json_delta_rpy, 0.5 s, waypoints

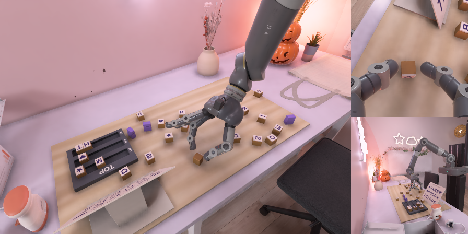R 487 -51 64, -5 71 -71, 98 17 10, 31, tips 0 -28 176, 30 122 160, 0 26 178, -30 124 157. Base. Camera 244 214 510, 61 -44 -66, -62 -78 -5

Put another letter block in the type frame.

{"arm": {"position": {"x": 0.7, "y": -0.6, "z": -26.8}, "rotation": {"roll": 0.5, "pitch": 0.0, "yaw": 0.0}, "thumb": {"thumb_x": 0.0, "thumb_y": -0.2, "thumb_z": 0.0}, "index": {"index_x": 0.0, "index_y": 3.8, "index_z": -3.7}, "middle": {"middle_x": 0.0, "middle_y": -0.3, "middle_z": 0.1}, "ring": {"ring_x": 0.0, "ring_y": 0.1, "ring_z": -0.1}}, "base": {"forward": 0.1, "left": 0.0, "turn_left": 0.0}}
